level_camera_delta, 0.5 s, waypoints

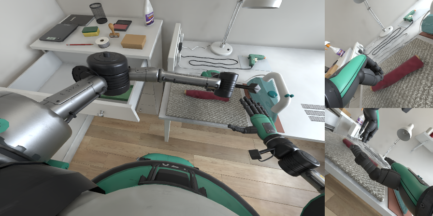R 363 486 198, -2 88 48, -3 -48 88, 94, tips 118 39 41, 26 144 97, 4 153 102, -18 145 97, -40 123 85. L 219 424 351, 2 98 18, -18 18 -97, 0, tips 15 -40 124, 21 -52 126, 4 -50 125, -13 -52 121, -28 -53 109. Base. Camera 534, -2 87 49, 100 2 0

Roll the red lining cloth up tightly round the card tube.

R500500500500500500499t500500500i500499501m500499500r500500500l500500500 L507510504493501502538t500524500i500477501m500475500r500475501l499477501 B500500500
